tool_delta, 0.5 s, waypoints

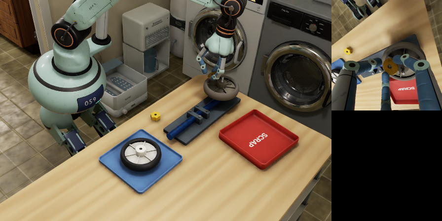R 175 722 1059, -18 98 -4, 96 17 -20, 31, tips 0 -20 144, 23 10 146, -24 10 145. Camera 861, 2 65 76, 100 -3 0

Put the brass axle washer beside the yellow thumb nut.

R408381577533505502485t500499500i492498497m509498497
